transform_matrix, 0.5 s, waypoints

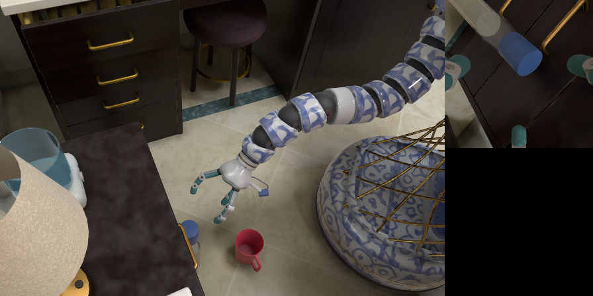R 595 398 410, 35 57 -74, 39 63 67, 106, tips 0 -61 146, 53 31 147, -53 31 147. Camera 448 885 1410, 15 -55 -82, -93 -35 6
matrix: -0.850 0.392 0.351 0.595 0.526 0.632 0.570 0.398 0.002 0.669 -0.743 0.410; gripper: 0.106; thumb: 0.000 -0.061 0.146; index: 0.053 0.031 0.147; middle: -0.053 0.031 0.147

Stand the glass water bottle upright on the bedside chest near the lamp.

matrix: -0.855 0.387 0.346 0.630 0.519 0.634 0.572 0.462 0.002 0.669 -0.743 0.325
